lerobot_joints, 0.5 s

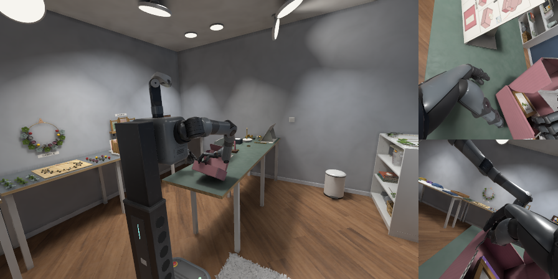R joints 82 30 -129 67 32 65 57, 499 71 159, -39 48 -79, -4 84 54, 0, tips 13 52 119, 25 61 122, 6 57 127, -13 55 121. L joints 59 54 -70 54 136 -64 24, 627 259 152, -43 -83 -36, -75 10 65, 92, tips 17 8 123, 28 -100 124, 6 -101 124, -17 -101 121. Torso joints 758. Base. Camera -640 -726 649, 83 52 -20, 52 -85 -4
{"right_j1.pos": 81.7, "right_j2.pos": 30.5, "right_j3.pos": -128.9, "right_j4.pos": 67.1, "right_j5.pos": 32.4, "right_j6.pos": 64.8, "right_j7.pos": 56.5, "right_grip.pos": 0, "right_thumb_x.pos": 12.7, "right_thumb_y.pos": 52.5, "right_thumb_z.pos": 119.3, "right_index_x.pos": 24.8, "right_index_y.pos": 61.0, "right_index_z.pos": 122.2, "right_middle_x.pos": 5.6, "right_middle_y.pos": 57.2, "right_middle_z.pos": 127.1, "right_ring_x.pos": -13.2, "right_ring_y.pos": 54.5, "right_ring_z.pos": 121.3, "left_j1.pos": 58.6, "left_j2.pos": 53.8, "left_j3.pos": -70.0, "left_j4.pos": 53.7, "left_j5.pos": 135.8, "left_j6.pos": -63.8, "left_j7.pos": 23.9, "left_grip.pos": 96, "left_thumb_x.pos": 16.9, "left_thumb_y.pos": 7.9, "left_thumb_z.pos": 123.4, "left_index_x.pos": 28.5, "left_index_y.pos": -100.3, "left_index_z.pos": 124.4, "left_middle_x.pos": 5.6, "left_middle_y.pos": -101.1, "left_middle_z.pos": 124.3, "left_ring_x.pos": -17.5, "left_ring_y.pos": -101.2, "left_ring_z.pos": 120.9, "t1.pos": 758.0, "forward.pos": 0.0, "left.pos": 0.0, "turn_left.pos": 0.0}

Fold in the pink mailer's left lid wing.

{"right_j1.pos": 78.1, "right_j2.pos": 39.8, "right_j3.pos": -121.8, "right_j4.pos": 85.1, "right_j5.pos": 26.1, "right_j6.pos": 44.5, "right_j7.pos": 39.2, "right_grip.pos": 0, "right_thumb_x.pos": 21.6, "right_thumb_y.pos": 77.6, "right_thumb_z.pos": 103.7, "right_index_x.pos": 23.8, "right_index_y.pos": 50.9, "right_index_z.pos": 119.2, "right_middle_x.pos": 5.6, "right_middle_y.pos": 39.1, "right_middle_z.pos": 117.5, "right_ring_x.pos": -13.3, "right_ring_y.pos": 54.4, "right_ring_z.pos": 121.3, "left_j1.pos": 58.6, "left_j2.pos": 53.7, "left_j3.pos": -70.0, "left_j4.pos": 53.6, "left_j5.pos": 135.8, "left_j6.pos": -63.8, "left_j7.pos": 23.8, "left_grip.pos": 96, "left_thumb_x.pos": 17.0, "left_thumb_y.pos": 7.9, "left_thumb_z.pos": 123.7, "left_index_x.pos": 28.8, "left_index_y.pos": -100.9, "left_index_z.pos": 124.4, "left_middle_x.pos": 5.6, "left_middle_y.pos": -101.3, "left_middle_z.pos": 124.3, "left_ring_x.pos": -17.2, "left_ring_y.pos": -101.4, "left_ring_z.pos": 120.8, "t1.pos": 758.6, "forward.pos": 0.0, "left.pos": 0.0, "turn_left.pos": 0.0}
